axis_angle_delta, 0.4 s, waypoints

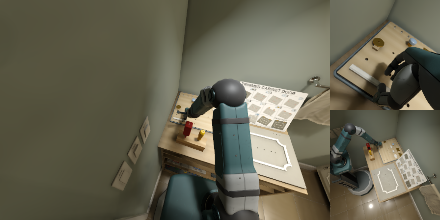R 576 211 53, -13 22 -97, 99 -1 -13, 12, tips 17 28 107, 18 66 108, 6 43 74. Base. Camera 13 195 837, 60 17 -78, 28 -96 0

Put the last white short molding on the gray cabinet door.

position: 0.1 2.3 -0.3; rotation: 0.08 -0.19 0.98 1.7; gripper: 1.1; thumb: 0.0 0.0 0.0; index: 0.0 0.0 0.0; middle: 0.0 0.0 -0.1
base: 0.0 0.0 -0.1
